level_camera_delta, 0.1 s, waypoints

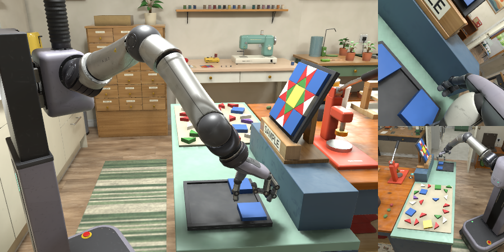R 148 408 605, 0 100 0, 100 0 7, 63, tips 13 1 105, 20 77 105, 5 77 105, -8 34 55. Base. Camera 1269, 0 36 93, 100 0 0

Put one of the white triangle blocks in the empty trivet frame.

R498479539499501500475t500512500i500488500m500487500r500500500 B500500500
